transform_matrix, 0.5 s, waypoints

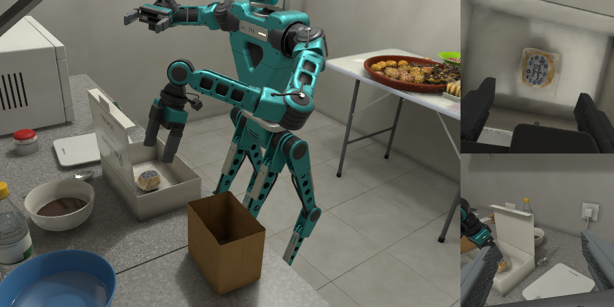R 438 -119 336, 76 65 -7, 65 -75 13, 94. L 571 249 107, 34 1 -94, 2 -100 0, 91. Camera 975 1134 647, -51 -71 -49, -83 56 5
right matrix: -0.031 0.650 0.759 0.438 0.144 -0.749 0.647 -0.119 0.989 0.129 -0.070 0.336; gripper: 0.094
left matrix: 0.942 0.022 0.335 0.571 0.019 -1.000 0.012 0.249 0.335 -0.004 -0.942 0.107; gripper: 0.091

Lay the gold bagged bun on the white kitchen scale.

left matrix: 0.942 0.025 0.336 0.578 0.022 -1.000 0.011 0.248 0.336 -0.003 -0.942 0.087
